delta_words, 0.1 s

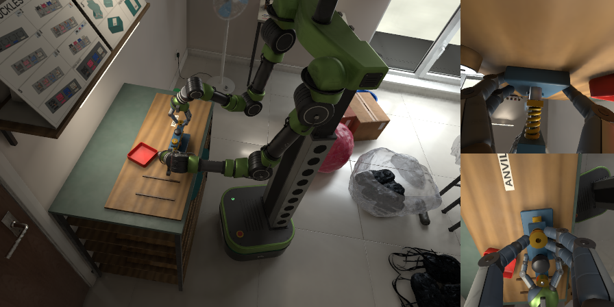R -132 1058 1070, 1 100 0, 99 -1 -13, 20, tips 0 -19 145, 12 19 147, -12 18 146. L -149 1166 941, 11 69 71, -99 2 14, 80, tips 0 49 145, 12 -51 146, -12 -45 146. Base. Camera 2082, 9 76 64, 99 -11 0

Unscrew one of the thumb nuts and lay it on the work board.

R left 4 up 23 close 15t500507498i500493498m500495498 L right 1 down 4 tipleft 1 close 15t500458490i500538494m500532494 B500500500
